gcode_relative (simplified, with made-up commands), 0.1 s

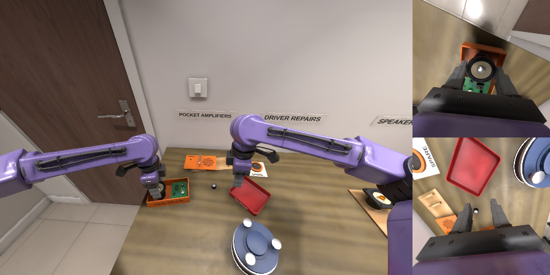R 445 -103 931, 0 0 -100, -99 11 0, 40. L 447 196 861, 0 0 -100, 99 16 0, 59. Base. Camera 137 2 1346, 79 1 -61, 2 -100 0

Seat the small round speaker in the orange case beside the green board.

T2 G91 G1 X-0.8 Y-0.3 Z-4.1 A0.0 B0.0 C0.0 S51.3
